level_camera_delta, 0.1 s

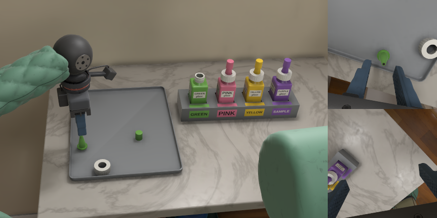R 547 547 972, 0 100 0, 90 0 -43, 110. L -177 746 822, 1 100 0, 27 0 -96, 36. Camera 829, 3 64 77, 100 -4 0

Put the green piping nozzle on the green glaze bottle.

R500501501 L496511499500501501500
